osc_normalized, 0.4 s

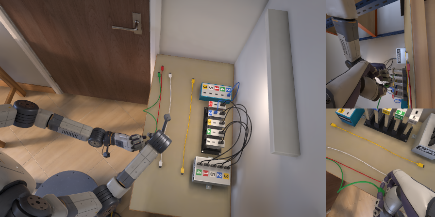R 550 -286 877, 0 71 -70, 38 -65 -66, 4, tips 17 34 106, 18 59 108, 6 45 62, -10 43 56, -22 42 51. L 513 -274 885, 83 -50 -25, 31 78 -54, 11, tips 15 -29 124, 15 -65 126, 6 -43 74, -10 -40 66, -22 -39 59. Base. Camera 263 -493 2000, 35 20 -91, 57 -82 4

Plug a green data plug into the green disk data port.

[0.000, 0.000, 0.000, 0.000, 0.000, 0.000, 1.00, 0.000, 0.000, 0.000, 0.000, 0.000, 0.000, 0.000, 0.000, 0.000, 0.000, 0.000, 0.000, 0.000, 0.000, 0.000, 0.026, -0.014, -0.006, -0.019, 0.024, 0.014, 0.85, 0.000, -0.020, -0.007, 0.001, 0.029, -0.003, 0.000, 0.000, 0.000, 0.000, 0.000, 0.000, 0.000, 0.000, 0.000, 0.000, 0.000, 0.000]
